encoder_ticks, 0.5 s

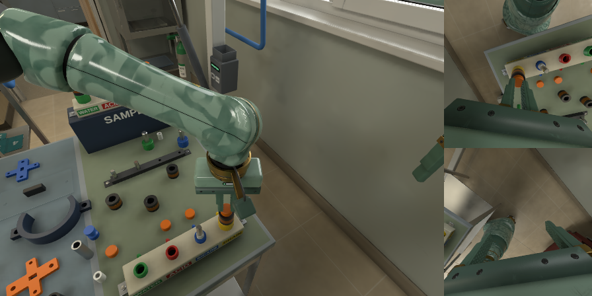R joints 98 74 -75 115 145 -131 90, 405 -369 1079, 0 0 -100, -1 -100 0, 110. L joints 115 13 -113 111 123 -79 120, 381 17 971, 0 0 -100, -9 100 0, 14. Torso joints 326. Base. Head 5 45. Camera 152 7 1364, 70 6 -71, 9 -100 0
3168,2892,1190,3359,3695,557,3073,110,3357,2192,763,3313,3443,1149,3418,14,326,0,0,2048,2104,2560

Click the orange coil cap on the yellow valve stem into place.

3168,2891,1190,3359,3695,557,3072,110,3347,2190,757,3310,3429,1155,3418,13,326,0,0,2048,2104,2560
